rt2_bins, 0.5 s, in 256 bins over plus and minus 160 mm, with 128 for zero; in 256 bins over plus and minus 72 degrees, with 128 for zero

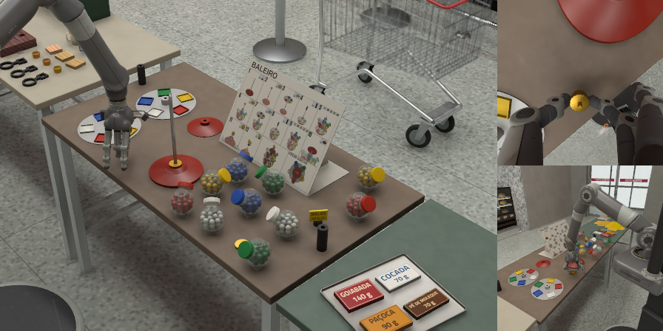R 553 137 48, -2 -3 -100, -50 -86 4, 28, tips 0 -28 175, 30 98 175, 0 24 177, -30 99 175. Base. Camera 164 -2018 1493, 30 76 -58, 93 -38 -1

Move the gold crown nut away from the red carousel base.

0 122 171 116 128 128 128 232 128 128 128 128 127 128 128 128 128 128 127 129 128 128 128
